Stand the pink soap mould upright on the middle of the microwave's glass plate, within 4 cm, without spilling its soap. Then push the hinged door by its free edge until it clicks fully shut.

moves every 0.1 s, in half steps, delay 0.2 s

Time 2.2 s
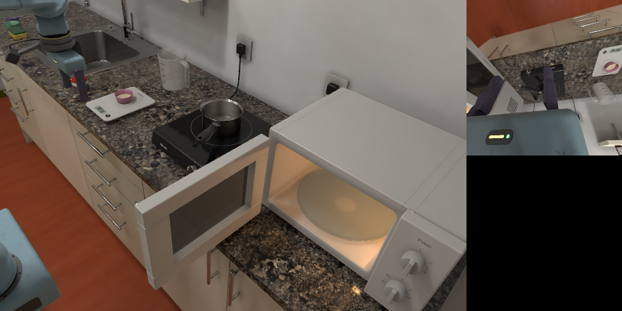C540 R412609437499600499431500572072e366555370

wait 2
R504504502499496497500
R511508505495492496500
R520512510491488491500
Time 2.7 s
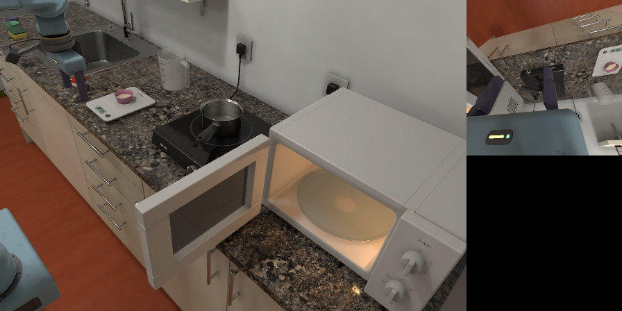C540 R413609437500600499430501571072e366555370

R527518513488482488500
R532522516487476485500
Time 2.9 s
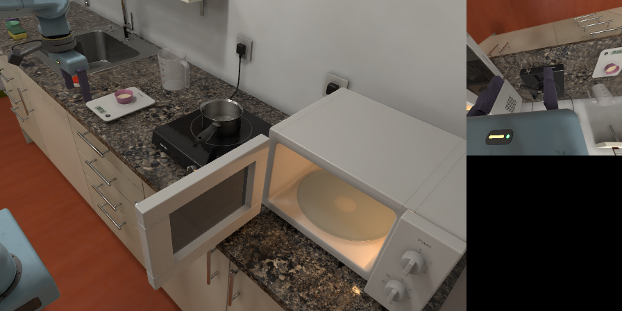C540 R415611438503600496427505568072e368555372

R539526521485472481500
R544528528482466478500
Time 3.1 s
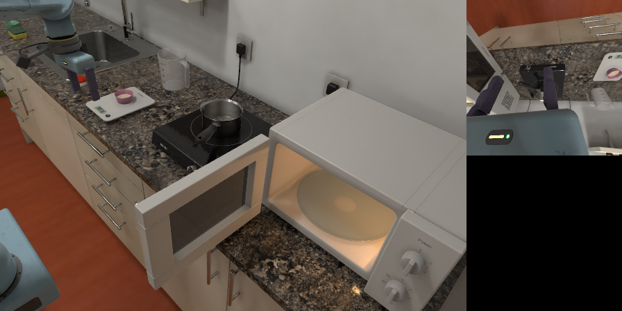C540 R418613440509599491422512561072e370556375

R547530536478460476500
R550532544476454475500
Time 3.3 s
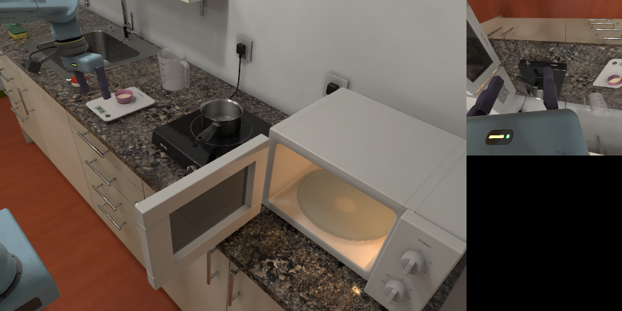C540 R422615442516598488418520553072e371556377

R552534554475448474500
R551536565473444474500
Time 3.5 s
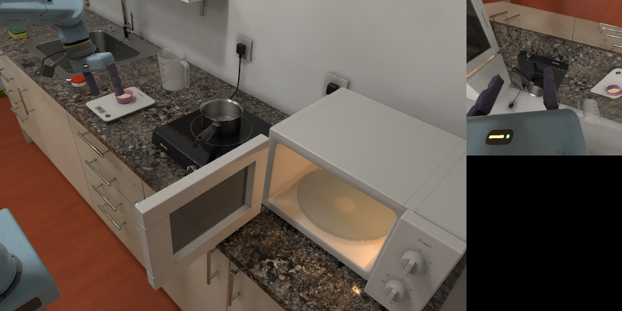C540 R428619447530594482412534532072e377557384

R547536574469442472500
R540538584469438472500
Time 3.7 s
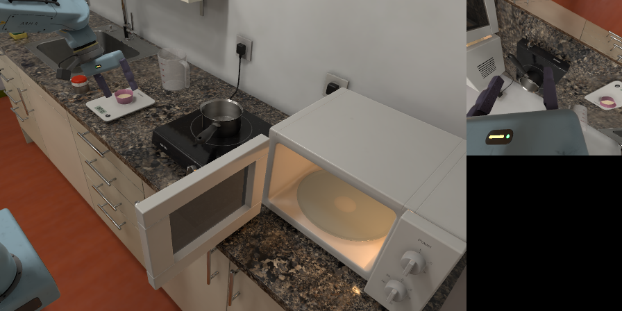C540 R433622452539590481411542515072e378558387

R532540595467434471500
R523542604465430472500
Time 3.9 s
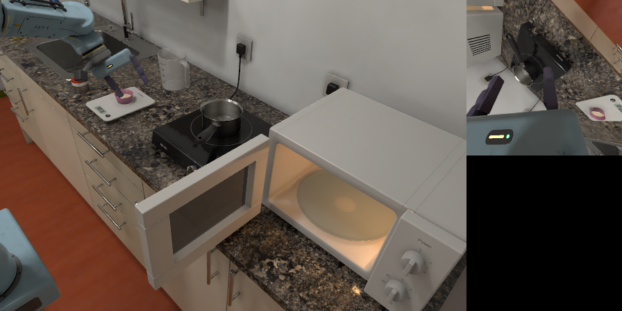C540 R437626460552583481415551490072e382561395

R510544612467430473500
R497548616467430473500
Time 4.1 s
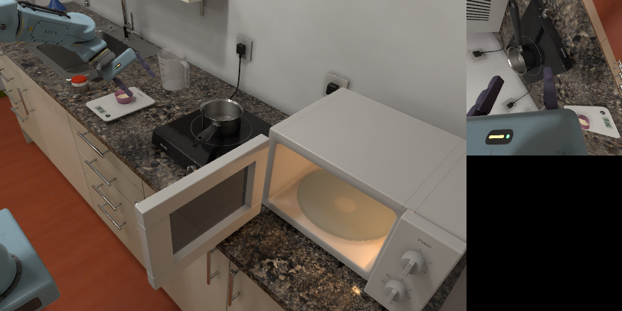C540 R441631471565575486427556462072e385564403

R485554622465428472500
R472558622465428472500e504546571
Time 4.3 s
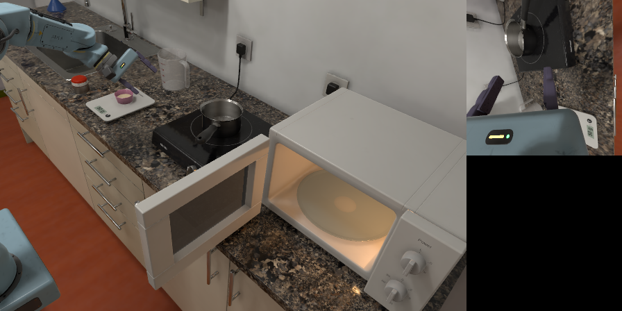C540 R441637486576565498451555433072e386570415

R460558614468432474500e503546563
R449560611467434475500e499546562
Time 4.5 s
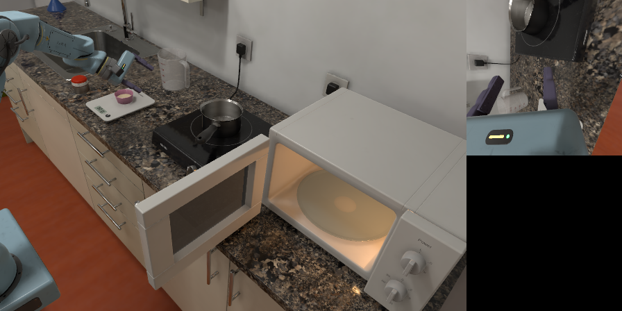C540 R439642497580559507470551419072e386573419

R440562602469436476500e494546557
R435564593473440478500e493544552
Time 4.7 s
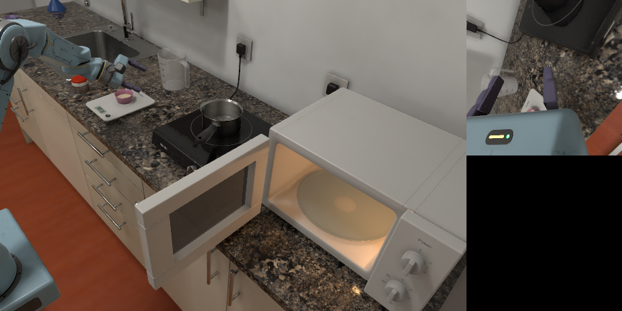C540 R433650512582552524503538408072e387580430

R434560581476446480500e491542547
R433556570478450481500e489540541
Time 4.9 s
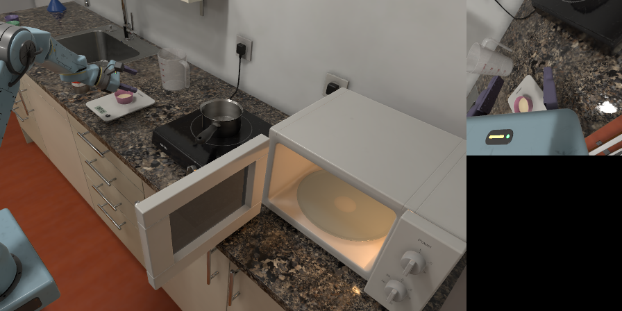C540 R428655520580549535522530407072e386583433

R434554559480456481500e490536535
R441548549483462485500e490532531
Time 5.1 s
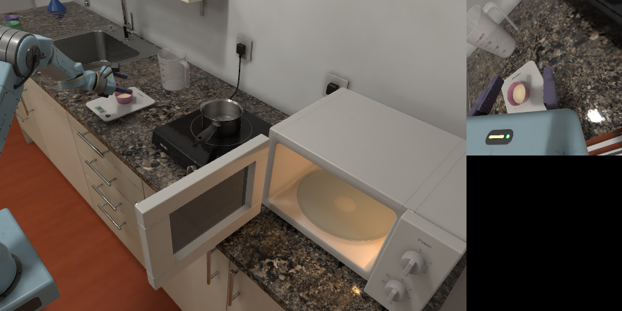C540 R421662528576547545541520411072e385588438

R451540536488468488500e491526522
R458532526491474491500e494522517
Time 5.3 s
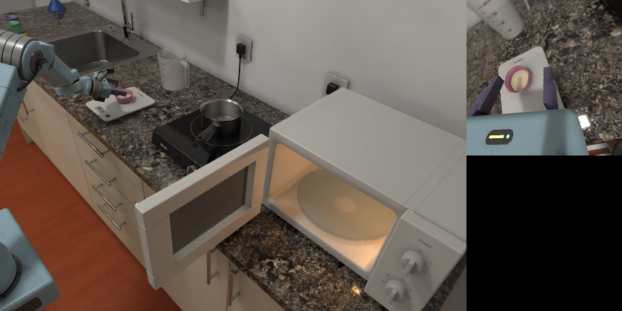C540 R412669535570546555559508420072e383593444

R471522519494482495500
R483514512495490496500
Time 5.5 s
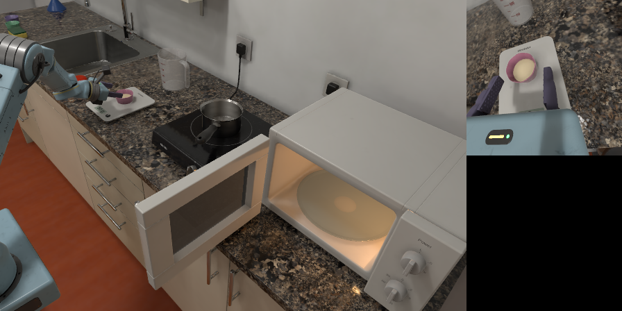C540 R407672538565545561567503426072e383596446

hold
hold
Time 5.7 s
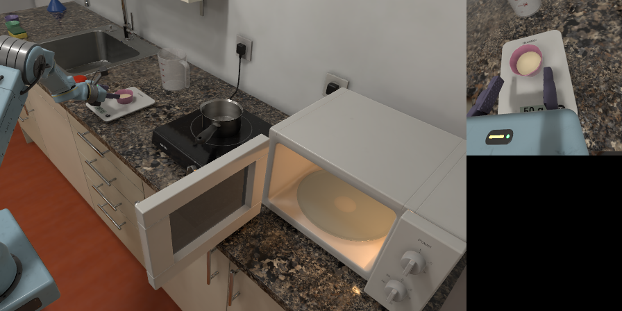C540 R406674540564546562570501428072e382597446

hold
hold
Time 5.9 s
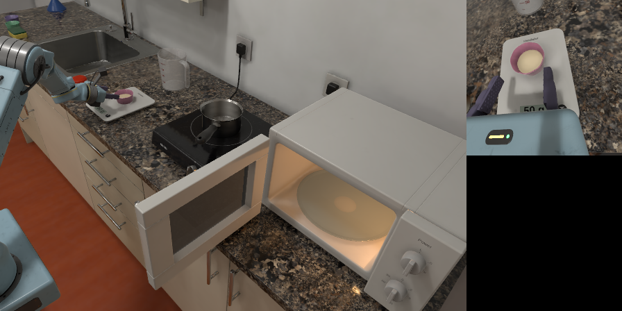C540 R405674540563545563570500429072e382597447

R503506504
R510514507
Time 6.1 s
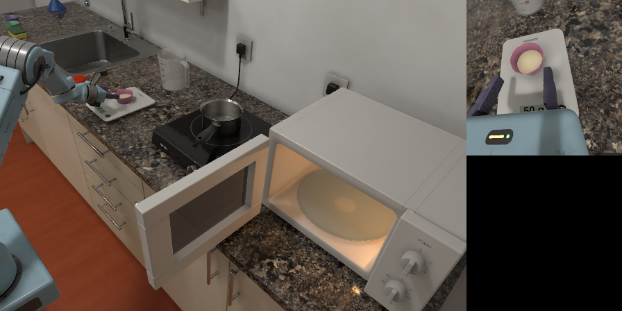C540 R405674540563545563570500429072e382597447

R518524513
R521530517
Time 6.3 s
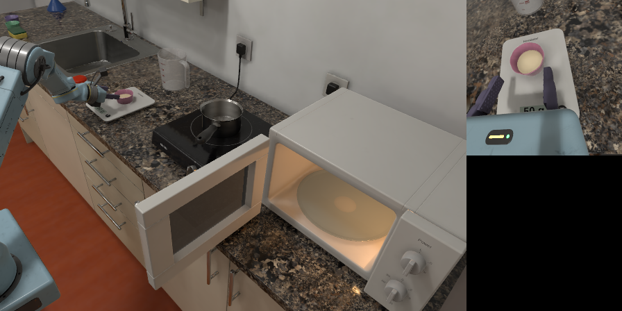C540 R406675540563545563570500429072e382598447

R520526519
R519518516
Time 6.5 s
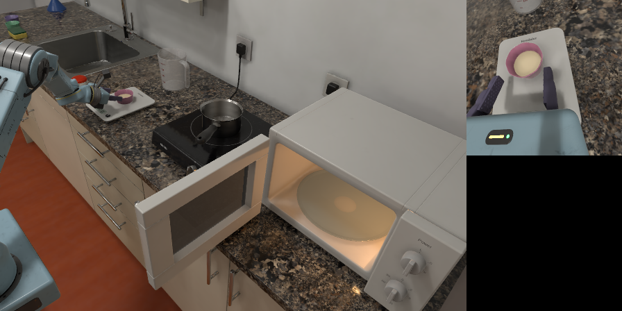C540 R408679543563546563570500429072e383601449

R519512516
R517514515
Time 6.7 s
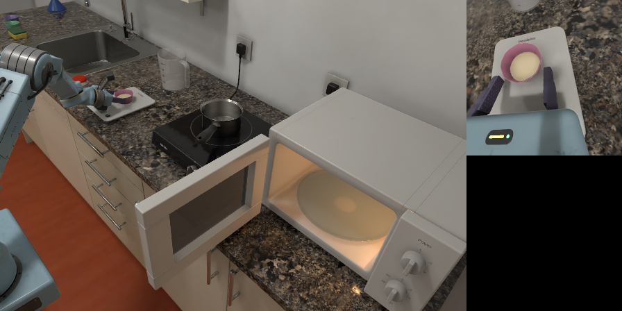C540 R410680544563545562570500429072e384603450

R515512516
R512508512
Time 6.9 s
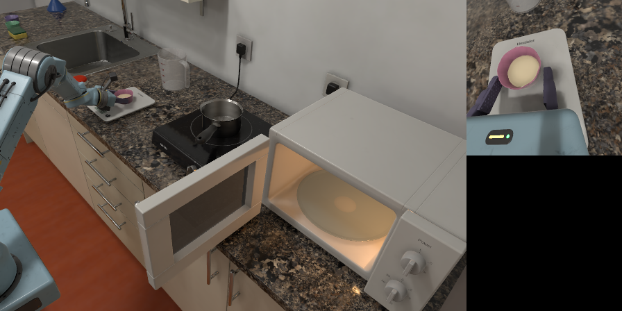C540 R412682546563546562570500429072e385605451

hold
hold
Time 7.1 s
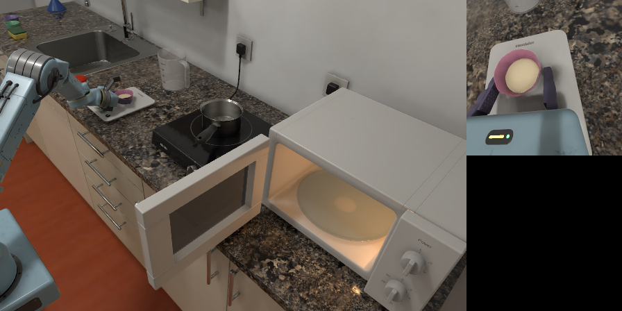C540 R414683548563546562570500429072e386608453

R500498500500498500491
hold
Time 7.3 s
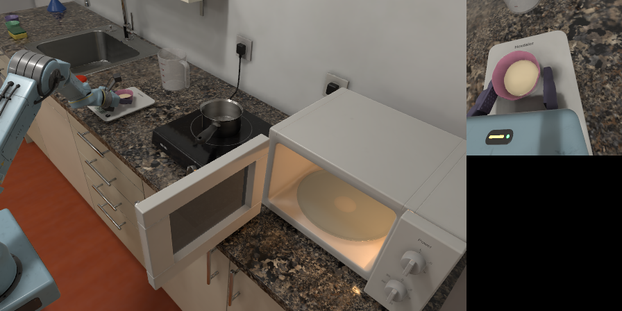C540 R414683548563546562570500429072e386608453

R500500500
hold
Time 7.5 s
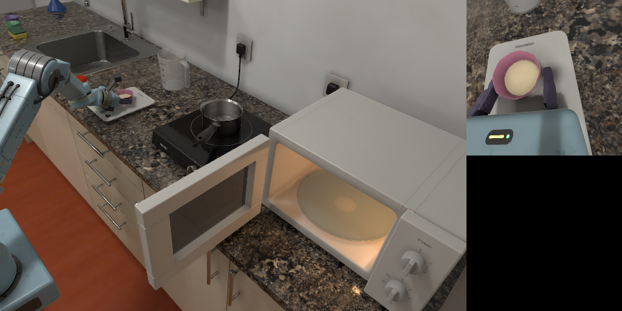C540 R414683548563546563571500429068e386608453

hold
R500500500500500500496
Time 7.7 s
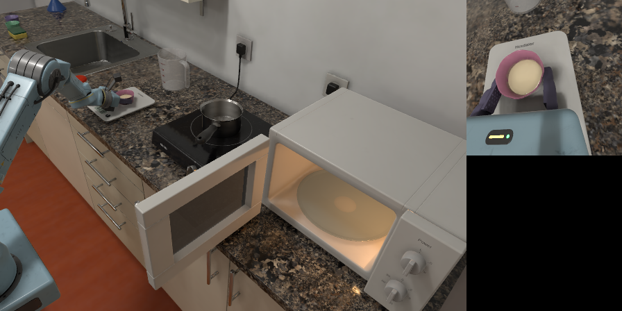C540 R414683548563546563571500429066e386608453

hold
hold
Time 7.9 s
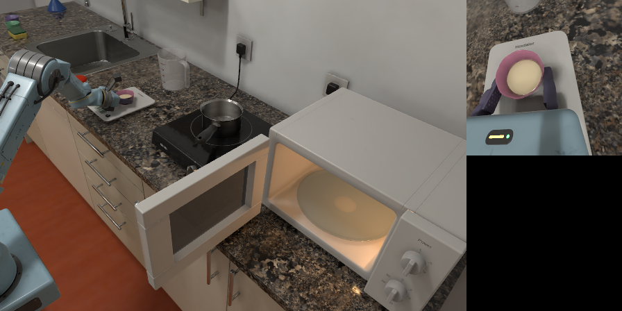C540 R414683548563546563571500429066e386608453

hold
R500492500
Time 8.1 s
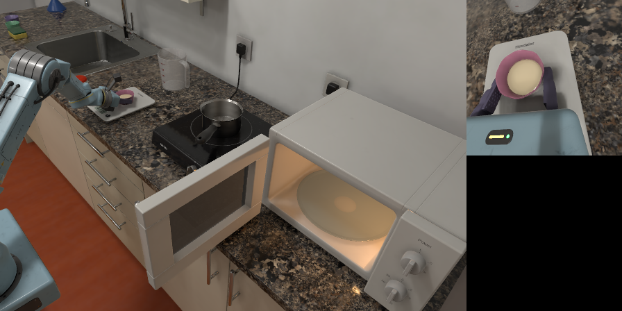C540 R414683548563546563571500429066e386608453

R500482500
R501464498
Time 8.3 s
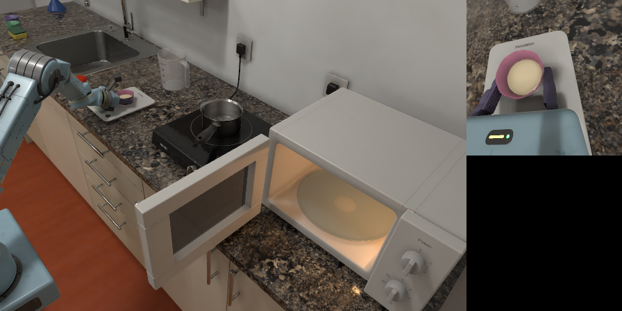C540 R414683548563546563571500429066e386607452

R503448493500502500500
R512436479500504500500e508456470
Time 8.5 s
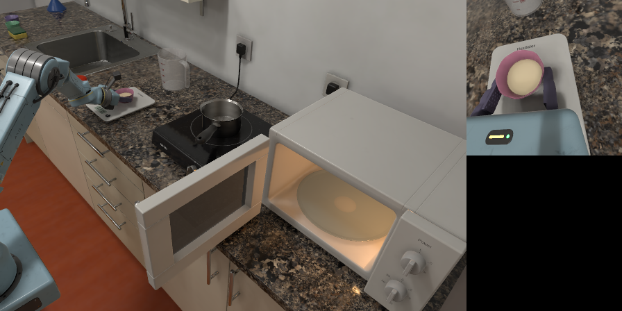C540 R414681548563546563571500429066e386607452

R522432464500506500500
R536436444500510500500
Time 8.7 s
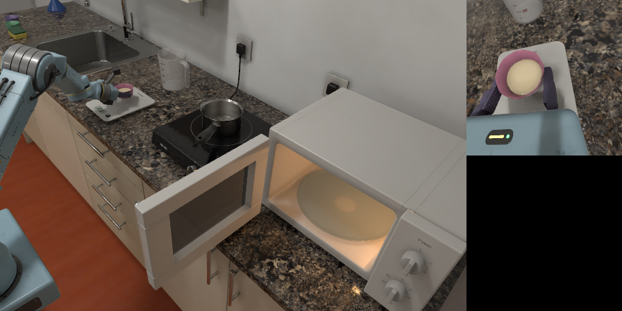C540 R415672546564545562570500429066e386601448

R542442431500512500500
R547442425500512500500
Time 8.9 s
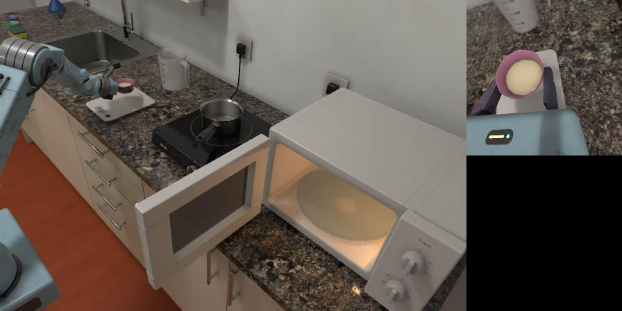C540 R419665540566545560568500426066e387594443

R548442423500512500500
R546444422500512500500
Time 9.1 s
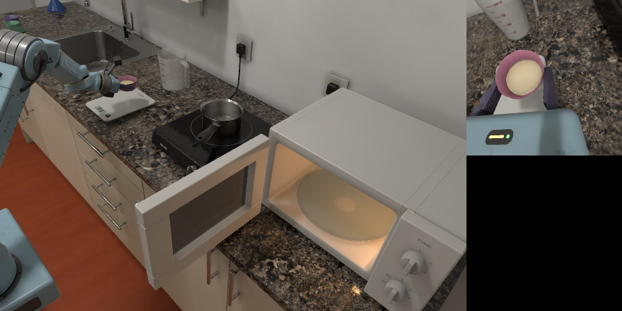C540 R422661534568545558565500424066e388591440

R546444424500512500500
R548444423500514500500e507454435
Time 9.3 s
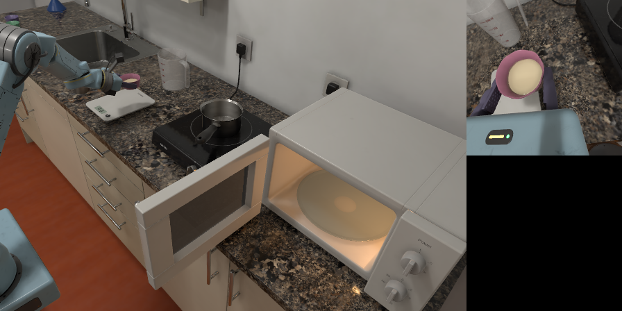C540 R429653523571545554561500421066e389581430

R548444423500514500500
R549444422499512502500
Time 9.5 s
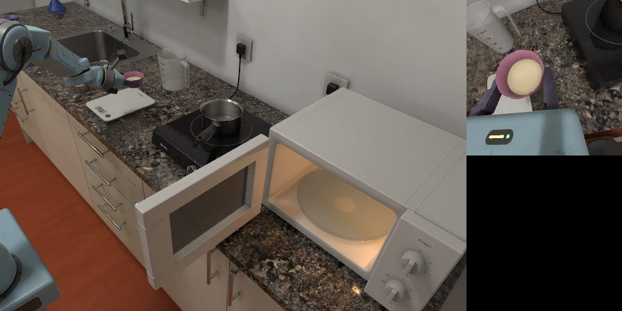C540 R433648517573545552558500419066e389578426

R546440422500512500500
R546442422500512500500
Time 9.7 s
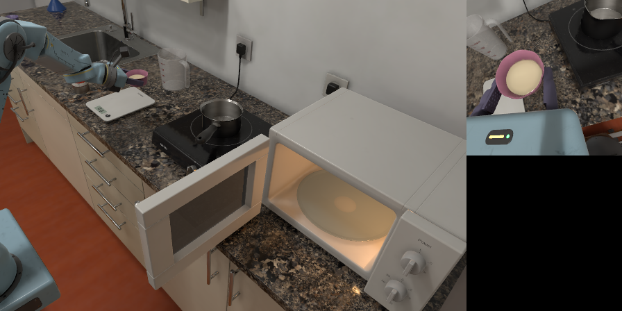C540 R438642509575545548554500416066e389574419

R546444424500512500500
R547442421500512500500
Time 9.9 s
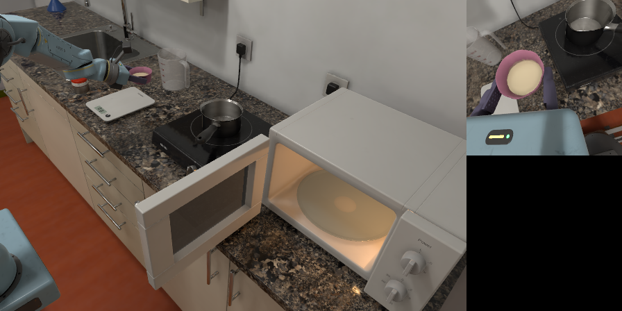C540 R444634498577545544550500413066e388567408

R546442422500514500500
R544446428500512500500
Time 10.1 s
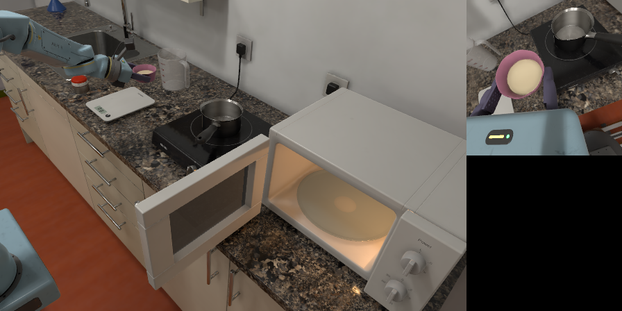C540 R449628489579545541546500411066e386564401

R542450431500510500500
R535458441500510500500
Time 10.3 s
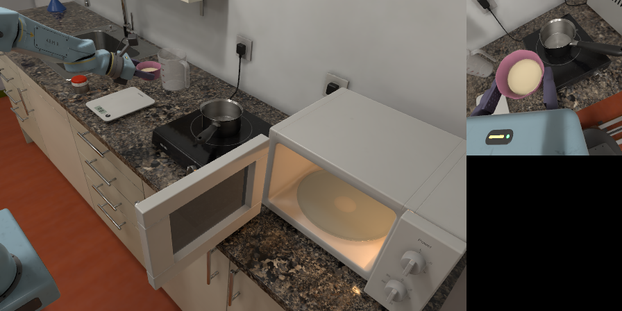C540 R453623483581545538542500409066e385562398

R526468455500508500500
R518478471
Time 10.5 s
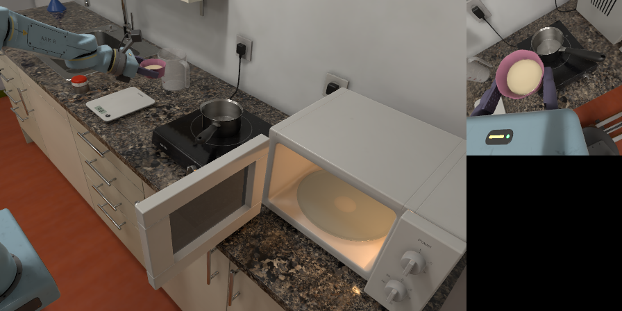C540 R458617474582545534538500407066e382560391

R511486481500504500500
R505492494
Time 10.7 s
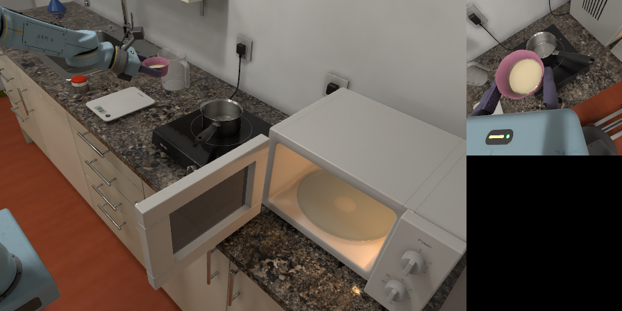C540 R460615472583545532536500407066e382559389

hold
R500500500
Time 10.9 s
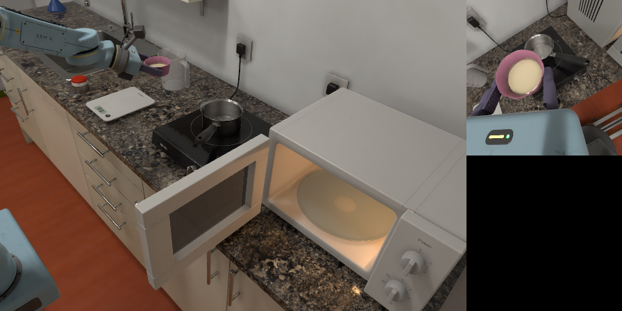C540 R461613470583546531535500406066e381559388

hold
hold
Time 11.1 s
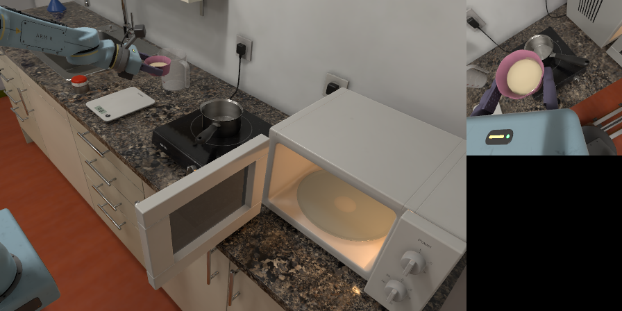C540 R461613470583546531535500406066e381559388

B500497500
B500491500
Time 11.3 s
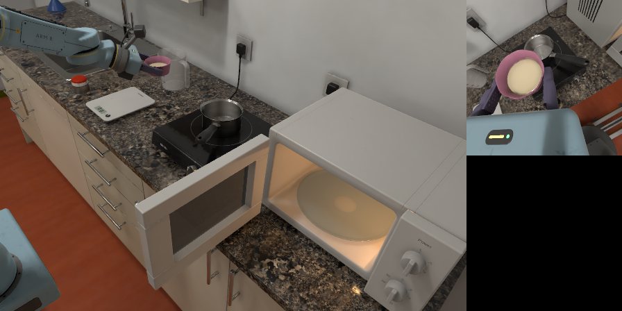C540 R461613470583546531535500406066e381559388

B500483500
B500476500
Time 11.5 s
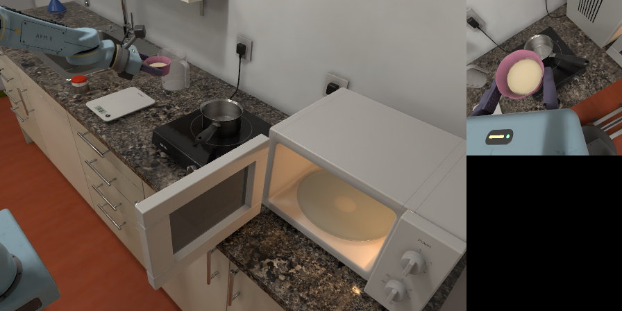C540 R461613470583545531535500406066e382559388

R501500498 B500470500
B500464500
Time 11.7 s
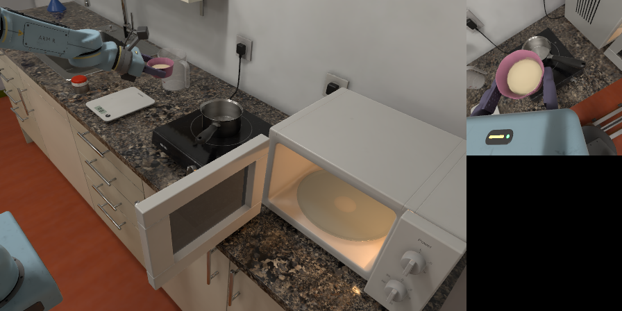C540 R464613467583545531535500406066e384559385

B500459499
B500453499
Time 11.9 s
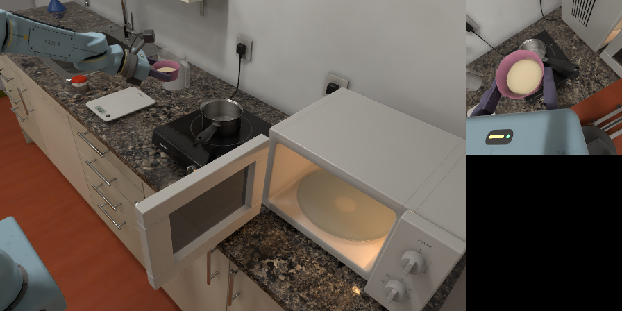C540 R471613460583545531535500406066e391559378

B500448500
B501444500
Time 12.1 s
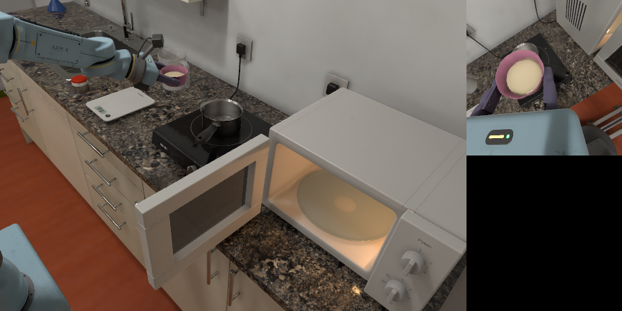C540 R478613452583545531535500406066e398559371

B501441500
B500436499
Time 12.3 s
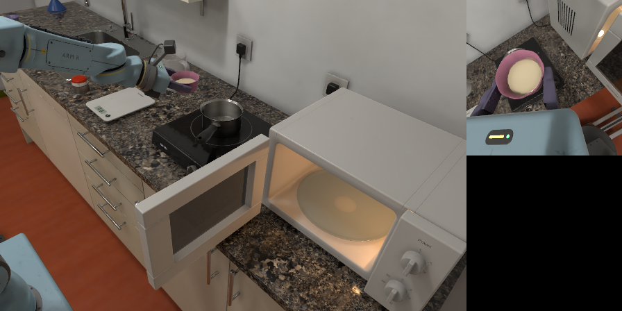C540 R486613444583545531535500406066e406559362

B500434499
B500432500
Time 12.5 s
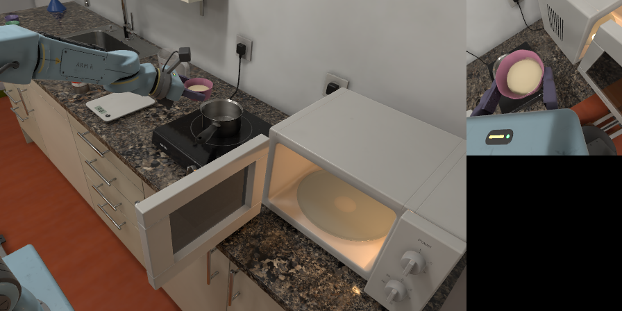C540 R494613437583546531535500406066e411559357

B500431500
B501430499
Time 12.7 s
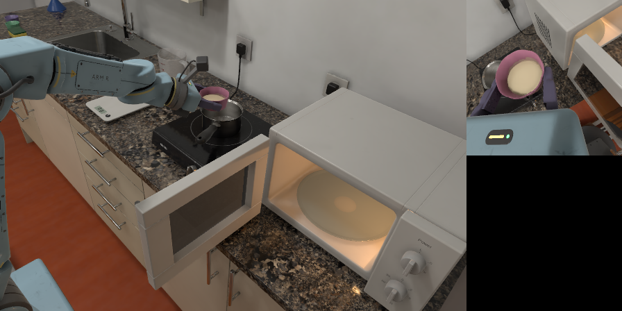C540 R504613426583546531535500406066e421559347

B501430499
B500430500
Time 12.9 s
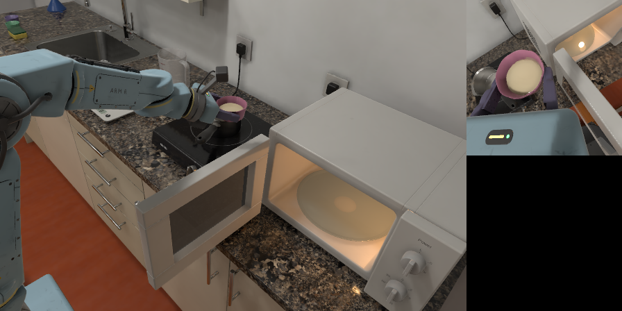C540 R514613415583545531535500406066e432559336

B500432500
B501434499
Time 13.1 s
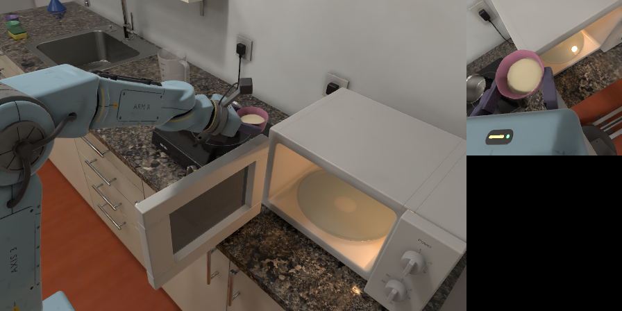C540 R528613401583546531535500406066e448559319

B501435499
B500439500
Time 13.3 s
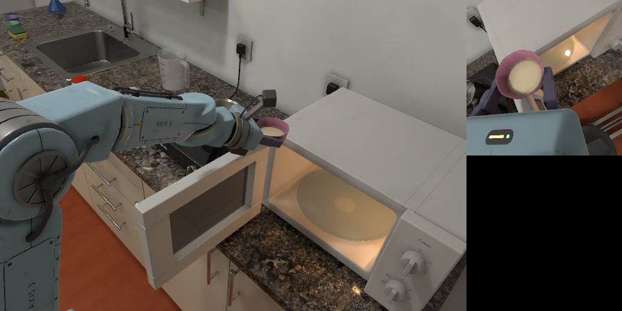C540 R535613393584545531535500406066e453559314

B500443500
B501447500
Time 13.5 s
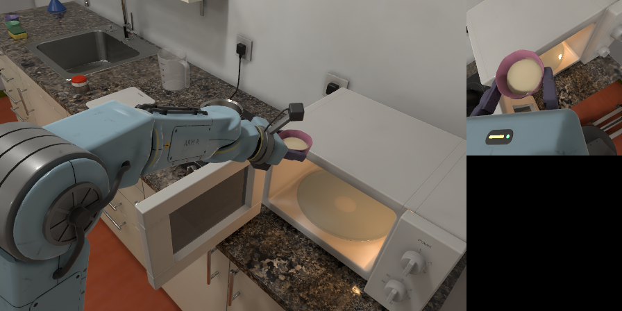C540 R548613380584546531535500406066e467559299

B501453499
B500457500
